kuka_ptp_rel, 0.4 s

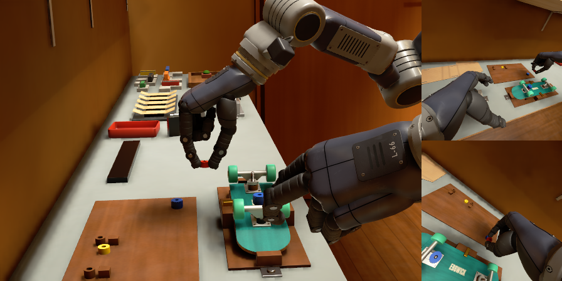R joints 36 48 -69 96 23 -76 35, 564 -122 84, 8 1 -100, 99 13 8, 2, tips 15 34 125, 16 58 125, 7 44 67, -10 41 60, -21 40 55. L joints -96 4 121 126 43 -90 11, 407 152 121, 10 -70 -70, -99 -14 0, 91, tips 15 6 124, 24 -100 125, 6 -101 125, -10 -40 66, -21 -39 59. Torso joints 559. Base. Camera 459 705 331, 11 -96 -26, -99 -11 -3

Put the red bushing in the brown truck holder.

R: PTP_REL {A1 -7.20, A2 1.08, A3 0.59, A4 -11.99, A5 -1.48, A6 7.69, A7 1.53}
R: GRIP(0.0)
R: SET_thumb({thumb_x 0.6, thumb_y 2.0, thumb_z -0.7})
R: SET_middle({middle_x 0.0, middle_y 0.1, middle_z -0.9})
R: SET_little({little_x -0.7, little_y -0.2, little_z -1.0})
L: PTP_REL {A1 0.03, A2 0.13, A3 0.06, A4 0.07, A5 -0.03, A6 -0.08, A7 -0.12}
L: GRIP(91.4)
